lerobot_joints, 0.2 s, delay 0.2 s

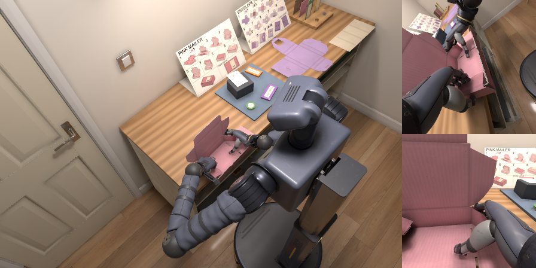R joints 16 38 -69 114 -35 -54 123, 448 -51 847, 41 54 -74, 91 -33 26, 84, tips 19 -2 124, 21 97 125, 4 96 125, -12 97 122, -27 97 106. L joints 27 56 -57 122 60 -51 -23, 382 143 874, 9 3 -100, -27 96 1, 42, tips 16 -34 123, 21 -89 125, 4 -93 125, -12 -91 122, -27 -91 109. Torso joints 767. Base. Camera -182 535 2184, 48 -33 -82, -68 -73 -11
{"right_j1.pos": 15.8, "right_j2.pos": 37.9, "right_j3.pos": -69.4, "right_j4.pos": 113.5, "right_j5.pos": -35.3, "right_j6.pos": -54.4, "right_j7.pos": 122.8, "right_grip.pos": 88, "right_thumb_x.pos": 19.1, "right_thumb_y.pos": -2.4, "right_thumb_z.pos": 124.3, "right_index_x.pos": 21.2, "right_index_y.pos": 97.2, "right_index_z.pos": 125.4, "right_middle_x.pos": 4.2, "right_middle_y.pos": 96.5, "right_middle_z.pos": 125.5, "right_ring_x.pos": -12.5, "right_ring_y.pos": 97.3, "right_ring_z.pos": 121.8, "right_little_x.pos": -27.5, "right_little_y.pos": 97.2, "right_little_z.pos": 106.0, "left_j1.pos": 27.3, "left_j2.pos": 56.5, "left_j3.pos": -56.9, "left_j4.pos": 122.1, "left_j5.pos": 60.3, "left_j6.pos": -50.8, "left_j7.pos": -22.6, "left_grip.pos": 44, "left_thumb_x.pos": 15.6, "left_thumb_y.pos": -34.1, "left_thumb_z.pos": 122.9, "left_index_x.pos": 20.8, "left_index_y.pos": -89.0, "left_index_z.pos": 125.1, "left_middle_x.pos": 3.9, "left_middle_y.pos": -93.2, "left_middle_z.pos": 125.2, "left_ring_x.pos": -12.3, "left_ring_y.pos": -90.7, "left_ring_z.pos": 121.6, "left_little_x.pos": -27.1, "left_little_y.pos": -90.5, "left_little_z.pos": 108.7, "t1.pos": 767.2, "forward.pos": 0.0, "left.pos": 0.0, "turn_left.pos": 0.0}

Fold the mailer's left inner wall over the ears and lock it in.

{"right_j1.pos": 15.2, "right_j2.pos": 37.5, "right_j3.pos": -70.1, "right_j4.pos": 111.2, "right_j5.pos": -38.6, "right_j6.pos": -53.8, "right_j7.pos": 122.9, "right_grip.pos": 90, "right_thumb_x.pos": -2.4, "right_thumb_y.pos": -5.3, "right_thumb_z.pos": 120.2, "right_index_x.pos": 22.6, "right_index_y.pos": 94.4, "right_index_z.pos": 125.5, "right_middle_x.pos": 4.2, "right_middle_y.pos": 95.9, "right_middle_z.pos": 125.5, "right_ring_x.pos": -12.5, "right_ring_y.pos": 97.3, "right_ring_z.pos": 121.8, "right_little_x.pos": -27.4, "right_little_y.pos": 97.5, "right_little_z.pos": 106.3, "left_j1.pos": 35.4, "left_j2.pos": 50.6, "left_j3.pos": -59.7, "left_j4.pos": 114.2, "left_j5.pos": 70.6, "left_j6.pos": -60.6, "left_j7.pos": -33.2, "left_grip.pos": 41, "left_thumb_x.pos": 15.6, "left_thumb_y.pos": -35.0, "left_thumb_z.pos": 122.6, "left_index_x.pos": 20.9, "left_index_y.pos": -86.2, "left_index_z.pos": 125.1, "left_middle_x.pos": 3.9, "left_middle_y.pos": -93.2, "left_middle_z.pos": 125.2, "left_ring_x.pos": -12.3, "left_ring_y.pos": -89.4, "left_ring_z.pos": 121.6, "left_little_x.pos": -27.1, "left_little_y.pos": -90.6, "left_little_z.pos": 108.9, "t1.pos": 766.3, "forward.pos": 0.0, "left.pos": 0.0, "turn_left.pos": 0.0}
